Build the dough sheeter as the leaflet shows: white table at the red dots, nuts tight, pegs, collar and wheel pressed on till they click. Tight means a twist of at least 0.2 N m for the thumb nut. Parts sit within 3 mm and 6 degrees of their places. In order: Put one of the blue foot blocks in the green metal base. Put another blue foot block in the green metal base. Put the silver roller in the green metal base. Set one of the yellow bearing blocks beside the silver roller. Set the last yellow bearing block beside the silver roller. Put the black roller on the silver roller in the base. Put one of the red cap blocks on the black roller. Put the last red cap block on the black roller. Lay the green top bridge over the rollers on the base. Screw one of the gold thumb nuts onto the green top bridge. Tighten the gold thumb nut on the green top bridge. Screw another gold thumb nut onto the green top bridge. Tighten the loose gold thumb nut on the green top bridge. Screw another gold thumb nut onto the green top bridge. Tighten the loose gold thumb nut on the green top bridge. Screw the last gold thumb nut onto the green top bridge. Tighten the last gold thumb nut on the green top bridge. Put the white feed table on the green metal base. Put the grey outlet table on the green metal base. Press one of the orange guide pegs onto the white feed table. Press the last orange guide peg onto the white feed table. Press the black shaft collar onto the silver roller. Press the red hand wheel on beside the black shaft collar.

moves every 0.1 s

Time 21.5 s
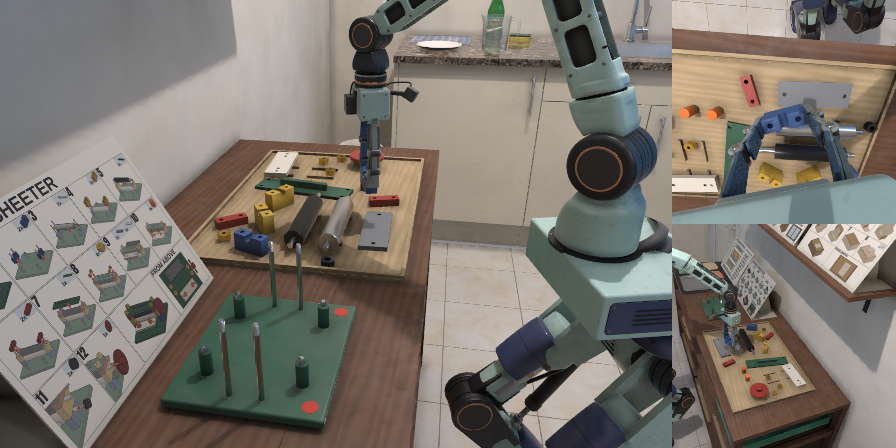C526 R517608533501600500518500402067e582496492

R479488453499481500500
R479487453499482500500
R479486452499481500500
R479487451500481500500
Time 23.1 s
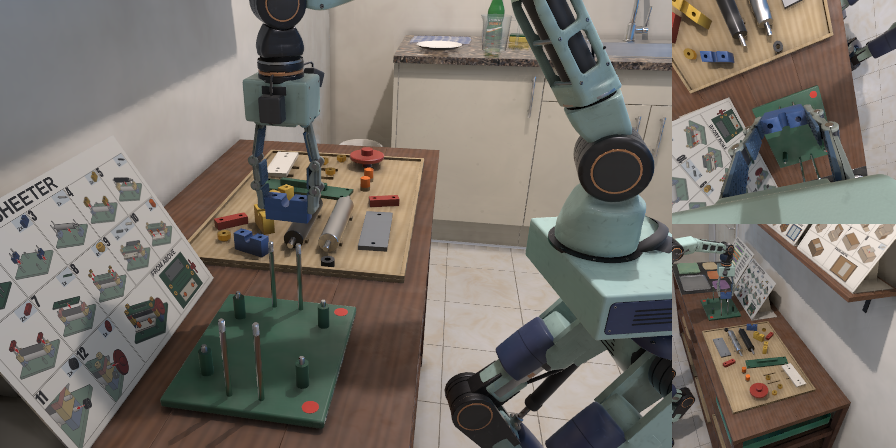C526 R482587451501600501597499475067e564502475

R493510483499494501500
R497509494499497501500
hold
R500500500
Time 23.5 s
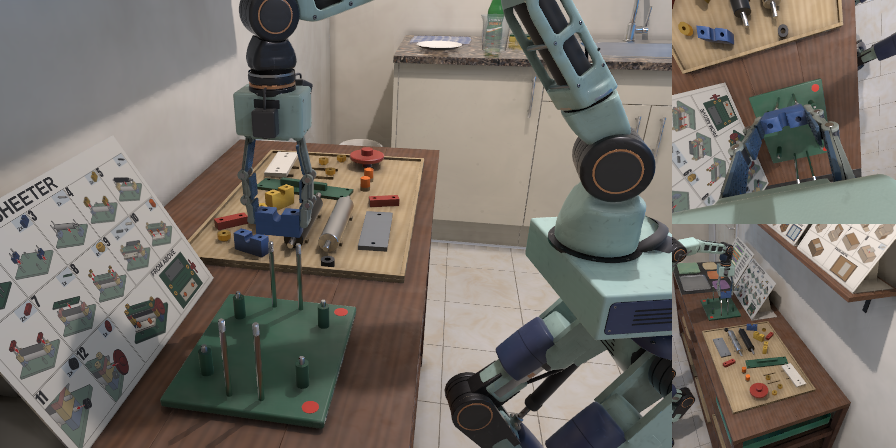C526 R480590446500600501598500482067e561503474

hold
R500501500
R503506501501501500500
R504512501
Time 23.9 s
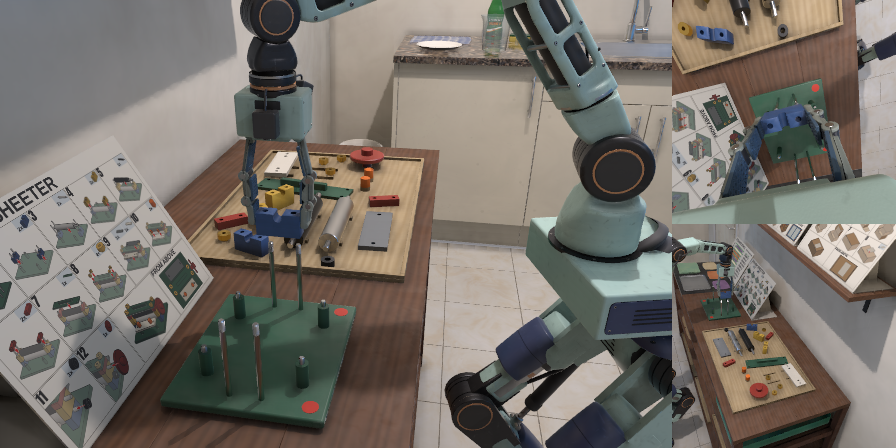C526 R480591446500600501598500481067e561503474

R503511500
R502509500
R501507500
R500506500
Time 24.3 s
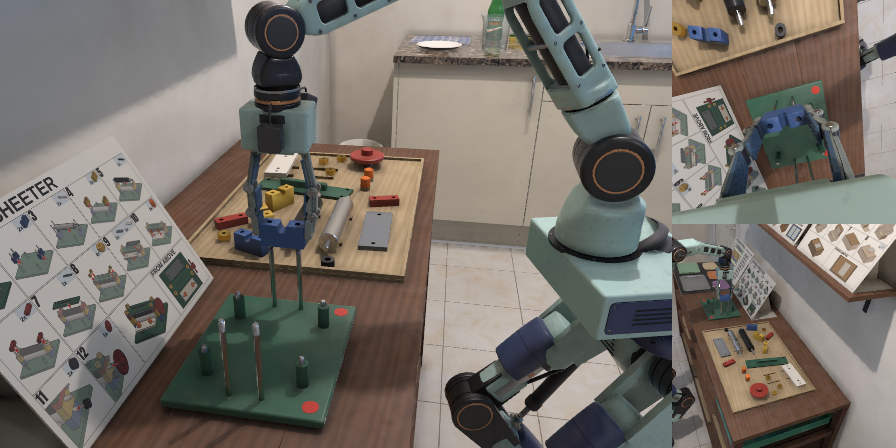C526 R481596446500600501598500481067e561503474

hold
hold
hold
hold
R500514500
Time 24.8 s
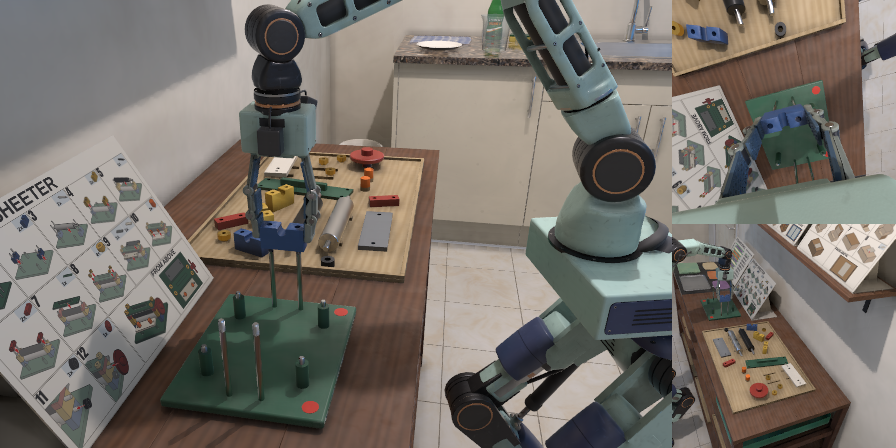C526 R481597446500600501598500481067e561503474

R500530500
R500540500
R500540500
R500540500
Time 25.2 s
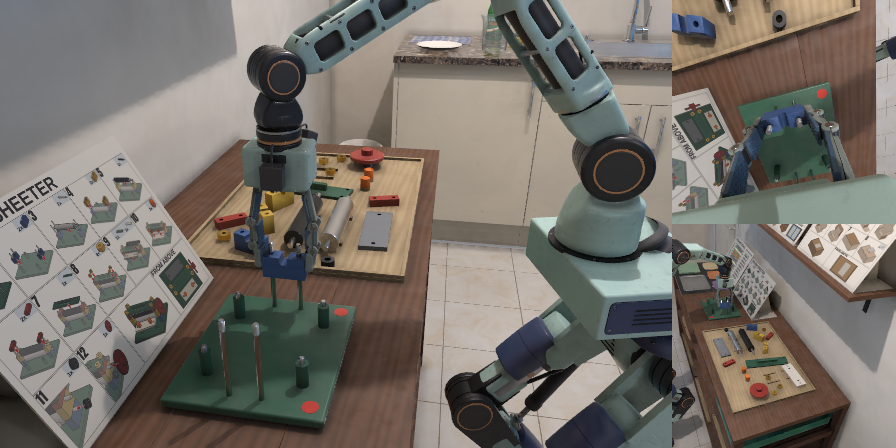C526 R481611446500600501598500481067e556507475

R500538501
R500527500500500500500
R500517500
R500509500
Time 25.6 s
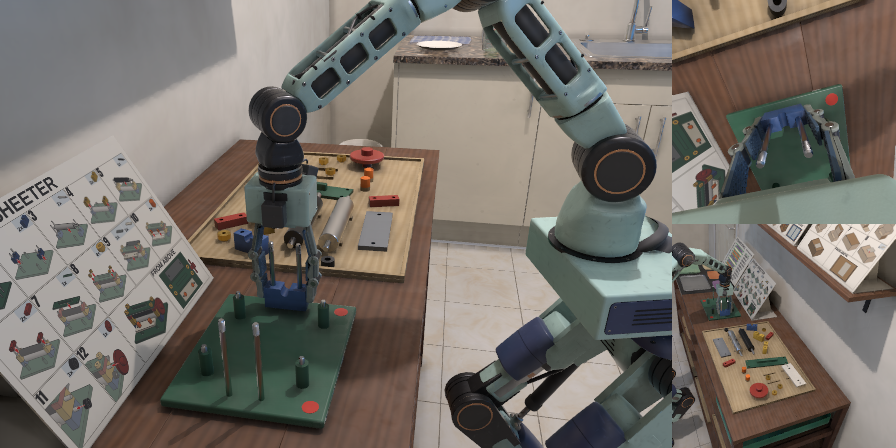C526 R481624446501600501598500481067e551510475

hold
hold
R500501500500500500515
hold
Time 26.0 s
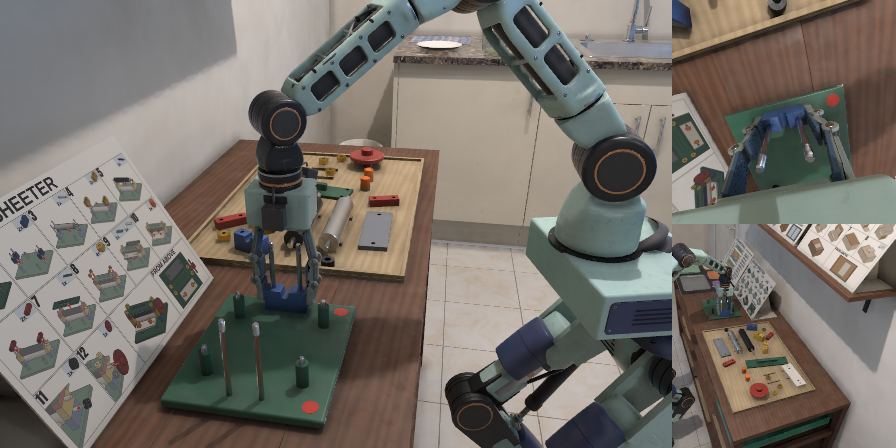C526 R481625446501600501598499481070e551511475

hold
hold
hold
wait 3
R500485500
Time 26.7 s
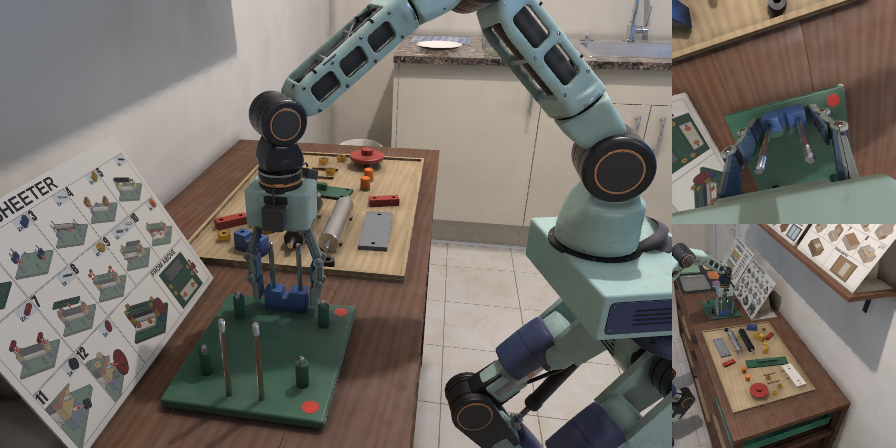C526 R481625446501600501598500481082e551511475

R500469500
R500455500
R500451500
R498447503500501500500
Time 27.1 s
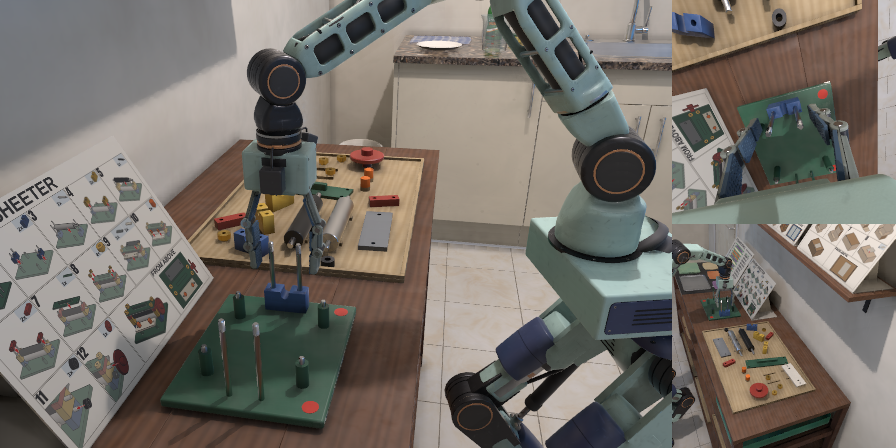C526 R481608446500600501598500481082e558505474

R496451510500502500504
R490467524500505499500e503499509
R485487538500507499500e494507515
R480505546499509499500
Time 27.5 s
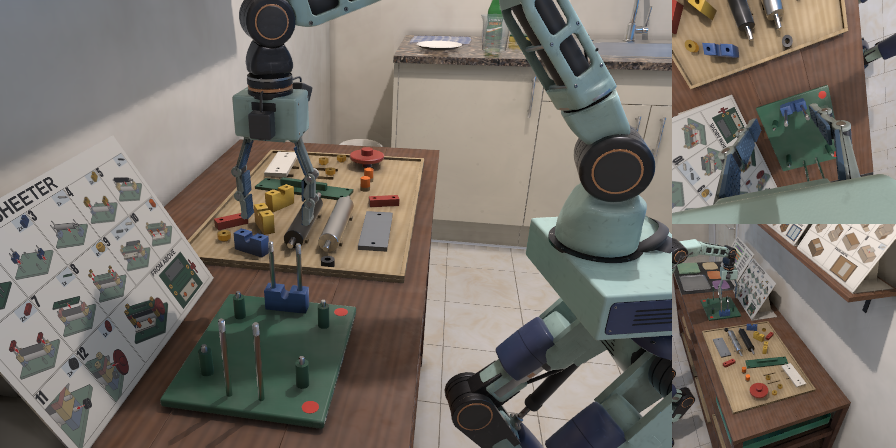C526 R478593453500600501597500476086e560504478

R480514547499509500500
R480518547500509500500
R480518547500509500500
R480518547500510500500
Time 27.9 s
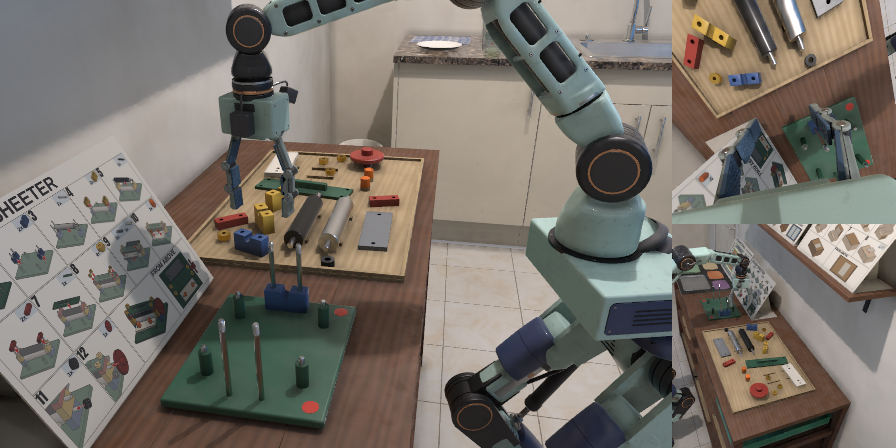C526 R468600476502600500592499461086e553511485

R481517547500510500500
R481517546500509501500
R483518541500507501500
R489521528500505500500
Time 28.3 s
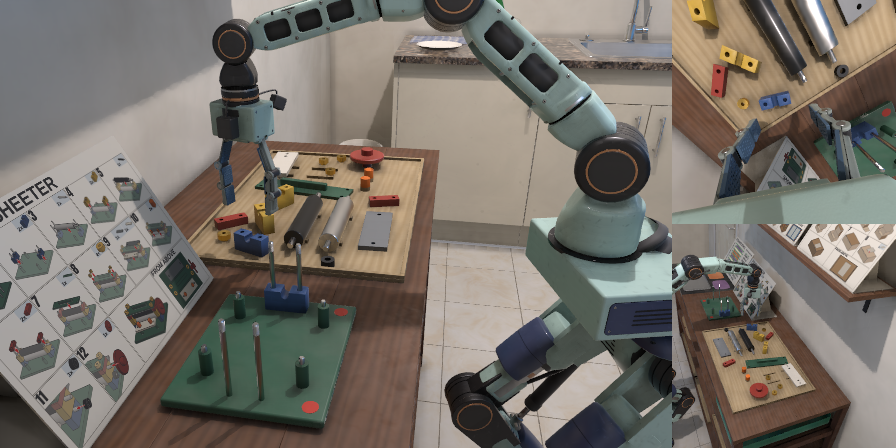C526 R460607495502600499586498449086e545521492

R494521513
R498513503501501501500
hold
hold
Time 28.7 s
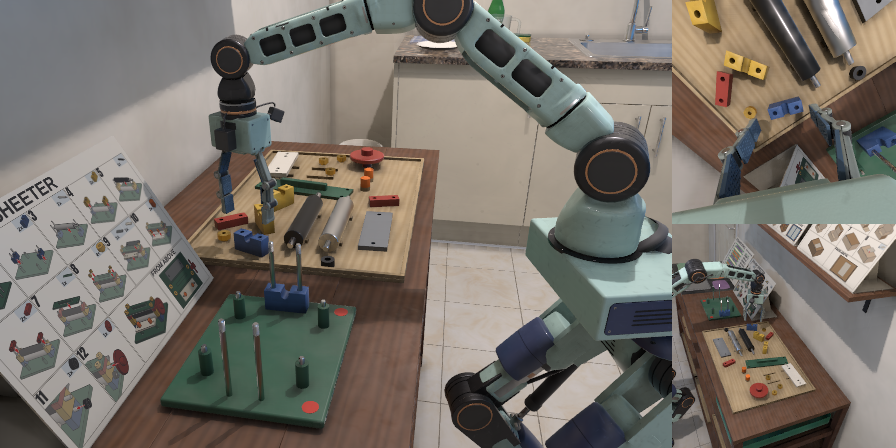C526 R459613499502600499585498447086e543524493

hold
hold
hold
R501510499
R503521498
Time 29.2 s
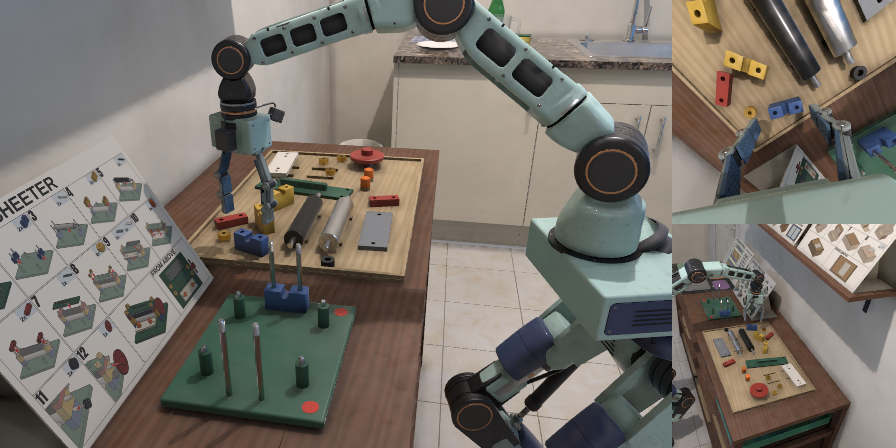C526 R459614499501600499585499447086e543524493

R502526499501500500500
R501525500
R500520499500500501500
R500514500
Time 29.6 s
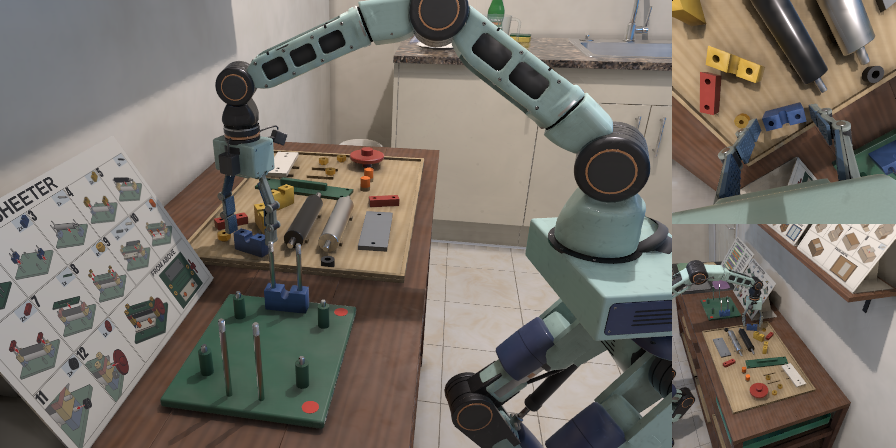C526 R460625498501600500585499447086e542526494

R500507500
hold
hold
R500500500500500500468
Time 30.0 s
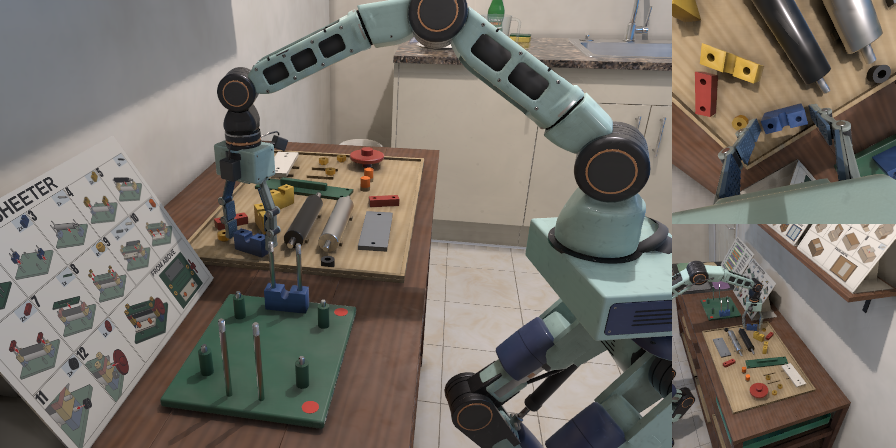C526 R460627498501600500585499447086e542527494

hold
hold
hold
hold
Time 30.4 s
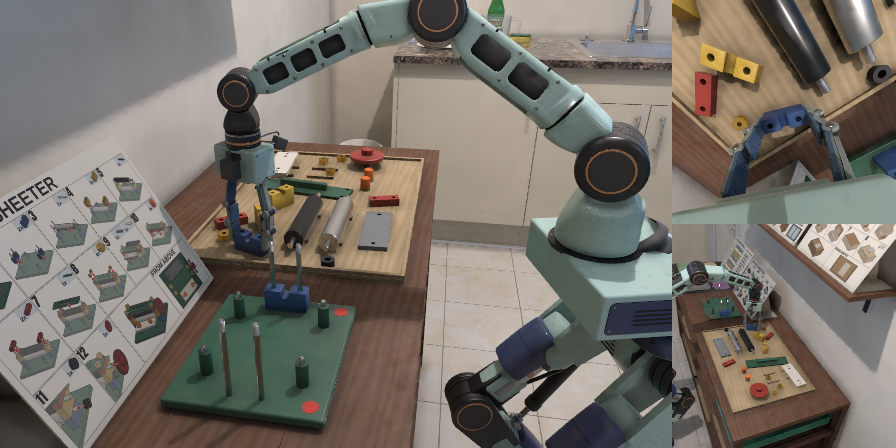C526 R460627498501600500585499447067e542527494

hold
hold
hold
R500484500
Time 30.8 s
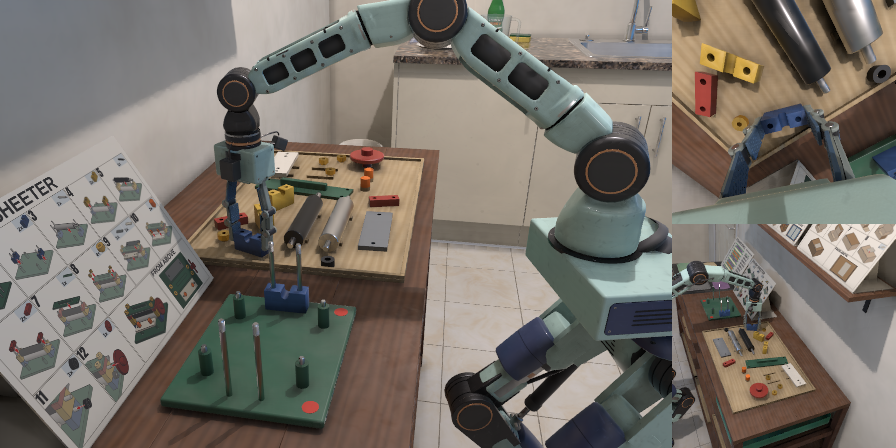C526 R460626498501600500585499447067e542527494

R501468498
R501455492
R501452484500499500500
R502455473500497500500
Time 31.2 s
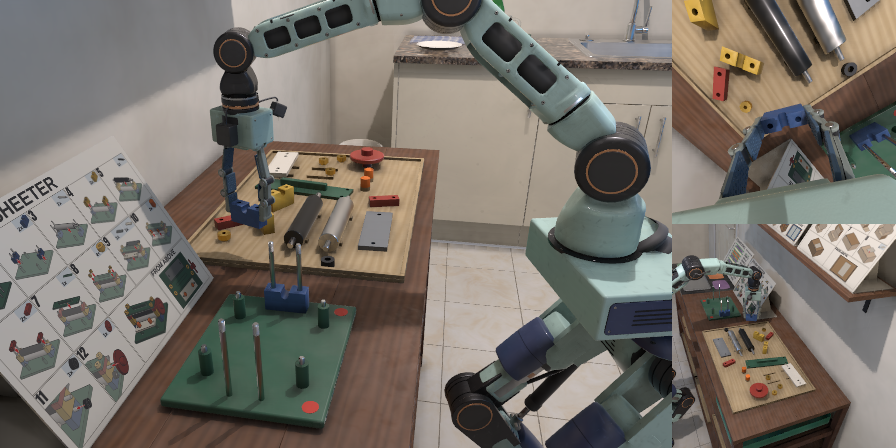C526 R460610495500600500585500448067e546520491

R504463464500496499500
R505471456500496499500
R505478450500495500500
R505485448500495500500
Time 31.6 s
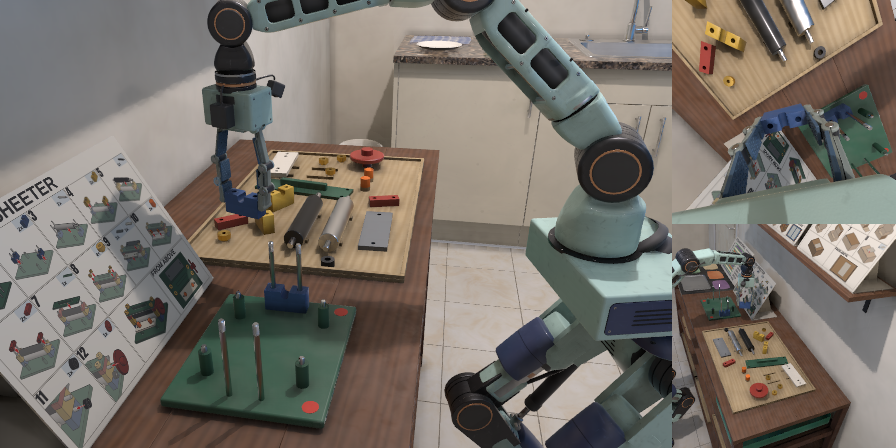C526 R462596474500600500589500454067e549515483

R505488446500494500500
R505490446500494500500e499497483
R505491447499495500500
R505492446499495499500
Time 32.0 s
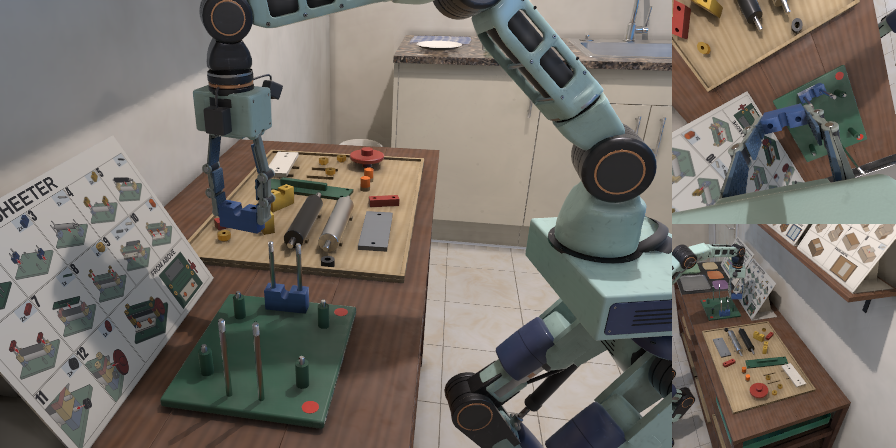C526 R464592454500600501592500461067e549513475

R506492446499495499500
R505492446500495500500
R505491447500495500500
R505491446499494500500
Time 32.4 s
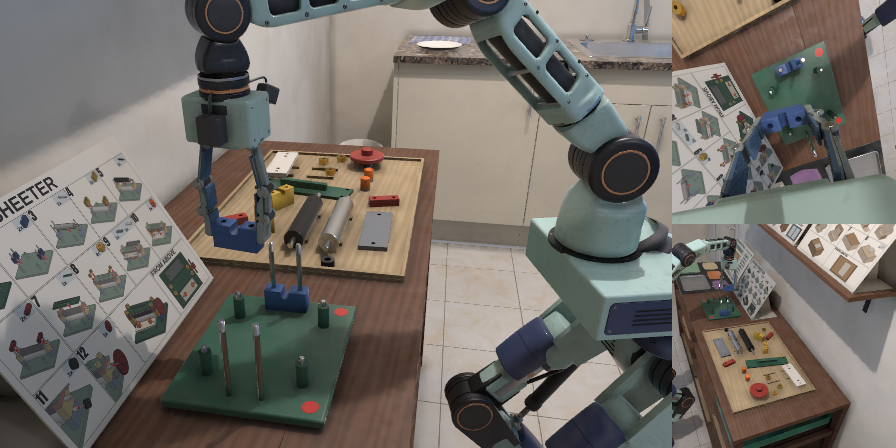C526 R467588428501600501595499469067e547514465

R506491446499494500500
R505492447500495501500
R505493446500495501500
R505500448500495500500
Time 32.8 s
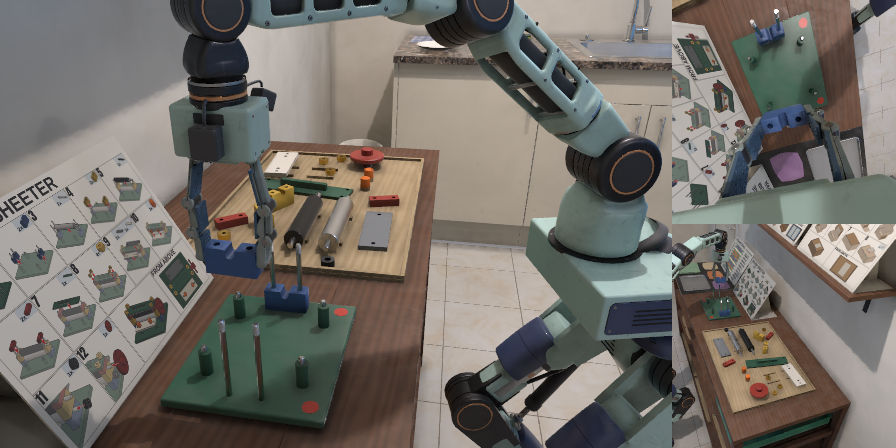C526 R470585404500600501597500477067e544519452

R504508455500495500500
R502518474
R501522491
R500515500
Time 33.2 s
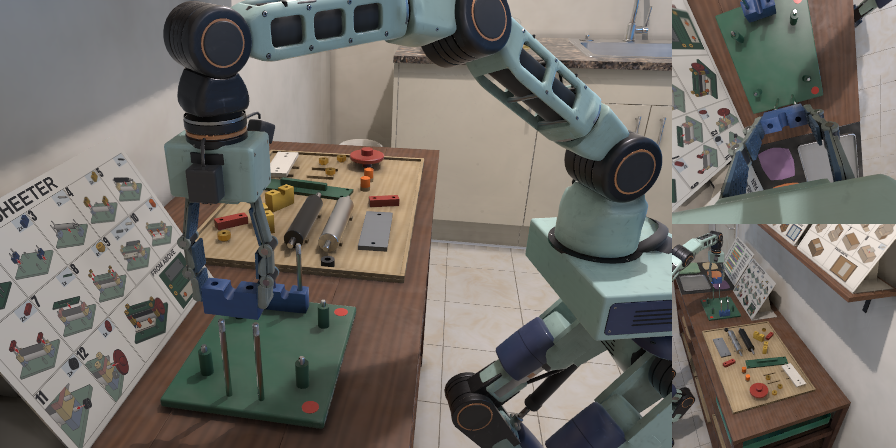C526 R471591395500600501598500480067e542524444

R500505501499500500500
hold
hold
R502503500
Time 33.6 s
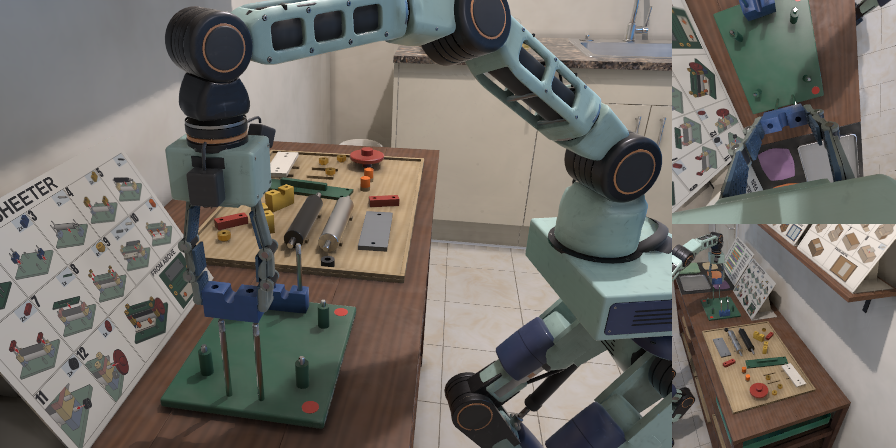C526 R471593395500600500598500480067e542524445

R503507500500499500500
R502508500
R501506500
R500505499
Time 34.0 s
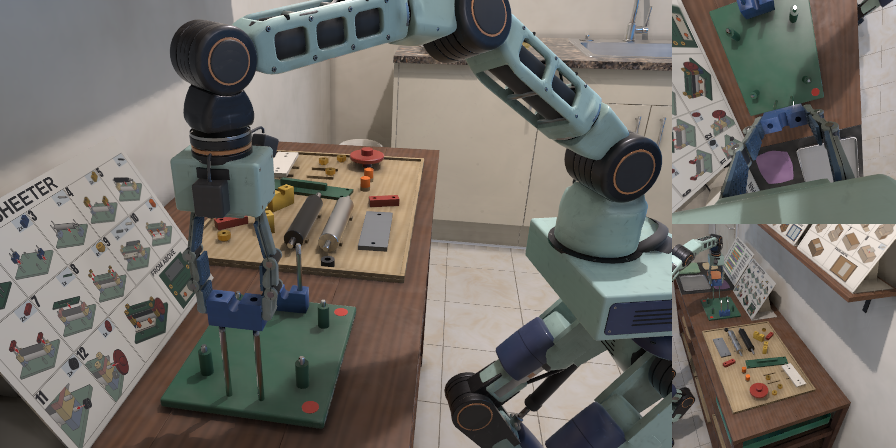C526 R472596395500600500598500481067e543523446

R500504500
R500503500
hold
hold
